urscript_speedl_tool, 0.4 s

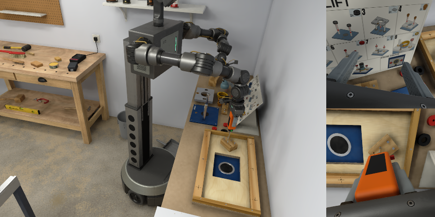R 426 844 1106, 0 100 0, 0 0 100, 42. L 530 802 1493, 55 71 -45, -63 0 -78, 80. Base. Camera 1064, 1 56 83, 100 -2 0

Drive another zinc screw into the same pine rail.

speedl(in_tool([-0.001, 0.001, -0.031, 0.00, 0.00, 0.00]), a=5) # right
rq_move(181) # right
speedl(in_tool([0.000, 0.000, 0.000, 0.00, 0.00, 0.00]), a=5) # left
rq_move(71) # left
set_base([0.000, 0.000, 0.000])
